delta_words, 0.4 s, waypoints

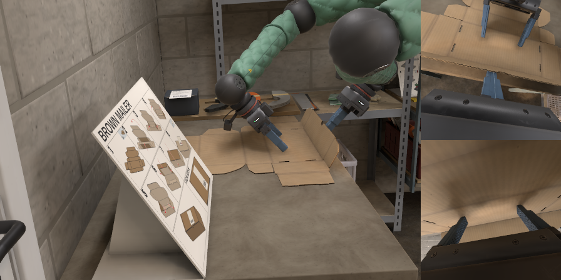R 173 445 1274, 65 76 0, 0 0 100, 110. L 311 409 1253, -66 75 0, 0 0 100, 0. Base. Camera 463, -2 32 95, 100 6 0

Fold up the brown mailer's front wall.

R right 2 down 8 tipleft 1 open 1 L left 55 up 10 tipaway 0 B500500500
